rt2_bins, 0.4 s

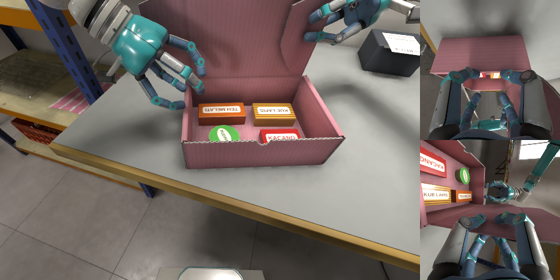R 509 -155 961, -25 92 -31, 63 39 67, 11, tips 0 -19 126, 20 0 120, 0 6 114, -6 0 115. L 434 45 885, 2 -68 -73, 70 53 -47, 52, tips 0 32 122, 32 0 123, 0 -33 123, -34 0 123. Base. Head 1 51. Camera 150 2 1090, 63 1 -78, 2 -100 0

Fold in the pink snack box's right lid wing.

0 128 128 128 128 128 128 110 128 104 126 148 128 132 128 154 135 105 128 134 128 128 128 128 128 128 111 128 128 128 130 128 128 128 128 128 128 128 128 128 128 128 128 128
